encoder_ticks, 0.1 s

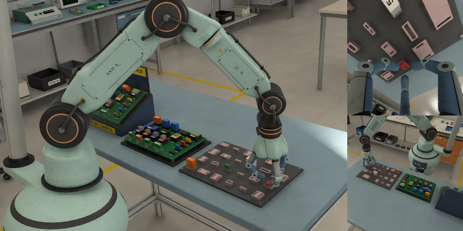R joints 44 38 97 8 39 18, 363 -370 24, 0 0 -100, 37 -93 0, 29, tips 0 -22 132, 20 11 133, -20 11 133. Torso joints 286. Base. Camera -528 -937 740, 62 66 -43, 69 -72 -9
2550,2485,3155,2138,2494,2255,29,0,-22,132,20,11,133,-20,11,133,286,0,0,2048

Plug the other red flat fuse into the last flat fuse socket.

2552,2464,3153,2134,2518,2258,30,0,-22,132,19,11,133,-20,11,133,286,0,0,2048
